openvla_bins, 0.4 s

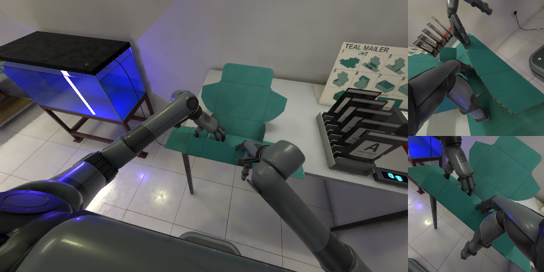R 141 96 582, -17 64 75, 6 -75 65, 96, tips 17 -13 122, 29 106 123, 6 108 125, -18 103 122. L 22 9 716, 4 56 83, -96 -21 19, 96, tips 17 10 122, 29 -106 123, 6 -108 124, -18 -107 121. Base. Camera 1369, 0 -61 -79

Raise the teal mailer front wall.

124 148 107 141 147 157 237 128 135 129 127 122 129 128 125 128 129 121 128 128 128 128 128 128 128 255 128 128 128 128 128 128 128 128 128 128 128 128 128 128 128
